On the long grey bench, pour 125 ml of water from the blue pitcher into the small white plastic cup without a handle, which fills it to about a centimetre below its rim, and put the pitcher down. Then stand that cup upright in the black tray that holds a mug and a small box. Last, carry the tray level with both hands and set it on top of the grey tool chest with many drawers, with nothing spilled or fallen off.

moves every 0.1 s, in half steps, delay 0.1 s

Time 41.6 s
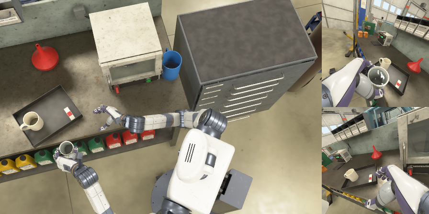C570 R437900374422557475469501595079t515500625i521594626m504595625r487595622l473594607e545924385 L405891335492564576599500511051t515488624i522422626m504422626r488428622l472427609e465913244

hold
hold
hold
hold
hold
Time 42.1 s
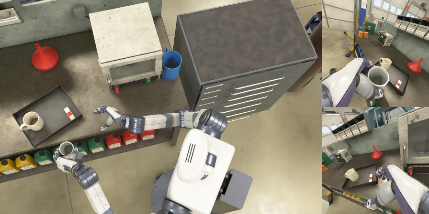C570 R437900374422557475469501595079t515500625i521594626m504595625r487595622l473594607e544924385 L406891335492564576599500511051t515488624i522422626m504422626r488428622l472427609e465913244

hold
hold
hold
R482506501502496496500i500501500r500498500l499500500
R464514505505490492500t500506501i500498500m500498500r500495500l500497501
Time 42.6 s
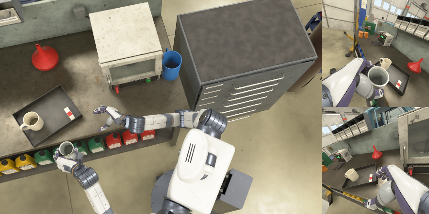C570 R437900374422557475469501595079t515500625i521594626m504595625r487595622l473594607e544924385 L406891335492564576599500511051t515488624i522422626m504422626r488428622l472427609e465913244

R440522508509486489500t500503500m500495500l500497501
R425530510513482485500t500508500i500492500m500490500r500495500l500494501
R409536511515478481500t500507499i500490500m500494500r500495500l499496500e436462525
R401538511516474479500t500508500i500490500m500491500r500490500l499493499e428452525
R395540512516474479500t500509500i500491500m500495500r500494500e424444524
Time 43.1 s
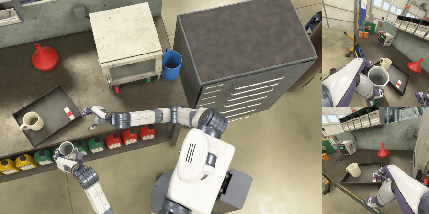C570 R420908375435569470455497589061t515509625i521585626m504586625r487587622l473583611e534918389 L406891335491564576599500511051t515488624i522422626m504422626r488428622l472427609e465913244

R392542510516472479500t500508500i500493500m500490500r500491500l499496498e418430530
R394540510516474479500t500509500m500495500r500495500l500498499e415424520
R399538514517476481500t500507500i501494500m500490500r500490500l500495500e416426500
R412534509515478483500t500503500i501493500m500495500r500495500l500494500
R426528506511482485500t500504500i500493500m500495500r500495500l500494500
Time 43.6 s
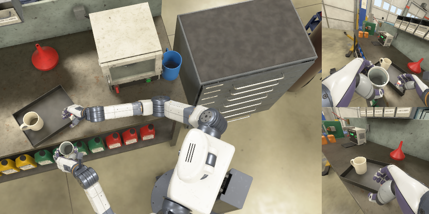C570 R395918378456584468435495576038t515521625i521574626m504573626r487573622l473576609e514902393 L406891335491564576599500511051t515488624i522422626m504422626r488428622l472427609e465913244

R446520504509486489500t500505500i500495500m500495500r500495500l500495500
R464512503506490494500t500503499i500497499m500499499r500496500
R482508501504496496500t501512497i500493498m500496499
R494502500t500501500i500499500m500499500
hold
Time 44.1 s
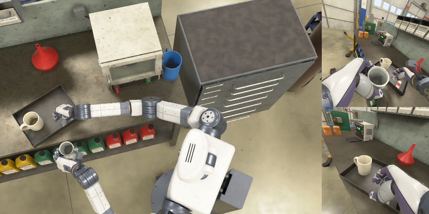C570 R385923379466589469428497570021t516530623i521565625m504568625r487568622l473570609e502892388 L406891335492564576599500511051t515488624i522422626m504422626r488428622l472427609e465912244

hold
Ri500501500
hold
hold
hold
